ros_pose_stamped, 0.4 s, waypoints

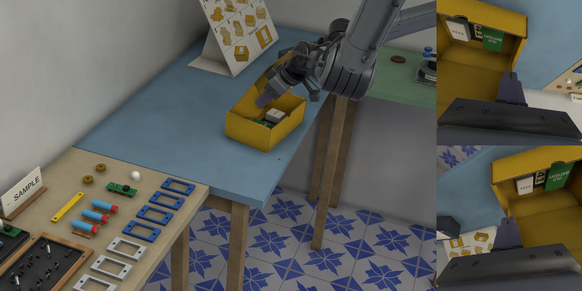R 425 -252 149, 59 -3 -81, 9 100 3, 2. L 434 -53 150, 58 -2 -81, -1 100 -3, 2. Base. Camera -173 1222 913, 42 -73 -54, -85 -52 4
right_pose: {position: {x: 0.4250, y: -0.2516, z: 0.1487}, orientation: {x: 0.049, y: 0.950, z: 0.000, w: 0.309}}
right_gripper: {position: 0.0017}
left_pose: {position: {x: 0.4337, y: -0.0535, z: 0.1495}, orientation: {x: -0.009, y: 0.952, z: -0.013, w: 0.307}}
left_gripper: {position: 0.0017}
base: {forward: 0.0000, left: 0.0000, turn_left: 0.000}

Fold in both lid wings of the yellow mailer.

right_pose: {position: {x: 0.4061, y: -0.2514, z: 0.1187}, orientation: {x: 0.045, y: 0.894, z: 0.000, w: 0.446}}
right_gripper: {position: 0.0000}
left_pose: {position: {x: 0.4165, y: -0.0523, z: 0.1175}, orientation: {x: -0.005, y: 0.895, z: -0.019, w: 0.446}}
left_gripper: {position: 0.0000}
base: {forward: -0.0008, left: -0.0004, turn_left: 0.001}
